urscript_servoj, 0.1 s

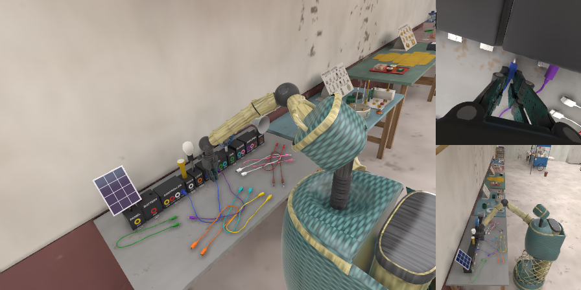R joints 120 23 43 92 -59 -59 49, 806 -106 54, 0 0 -100, 0 -100 0, 12. Torso joints 548. Base. Camera -153 532 976, 68 -51 -52, -66 -74 -14
servoj([2.0934, 0.4040, 0.7566, 1.6133, -1.0372, -1.0315, 0.8610])
rq_move(228)
set_torso([0.548])
set_base([0.000, 0.000, 0.0000])

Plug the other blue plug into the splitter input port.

servoj([2.0876, 0.3985, 0.7574, 1.5976, -1.0331, -1.0337, 0.8522])
rq_move(255)
